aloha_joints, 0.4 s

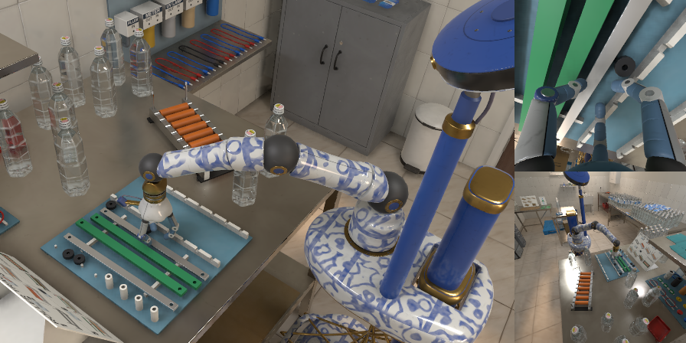R joints -45 60 -22 58 21 65 115, 563 349 44, 0 0 -100, -1 -100 0, 41, tips 0 -31 148, 24 14 146, -24 14 147. Torso joints 577. Base. Camera -161 1090 1200, 37 -65 -66, -82 -56 9
[-0.790, 1.043, -0.390, 1.015, 0.371, 1.143, 2.010, 0.29, 0.000, -0.031, 0.148, 0.024, 0.014, 0.146, -0.024, 0.014, 0.147, 0.577, 0.000, 0.000, 0.000]

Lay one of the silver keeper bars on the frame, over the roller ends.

[-0.792, 1.061, -0.391, 0.986, 0.370, 1.153, 2.023, 0.28, 0.000, -0.029, 0.147, 0.024, 0.014, 0.147, -0.024, 0.014, 0.147, 0.578, 0.000, 0.000, 0.000]
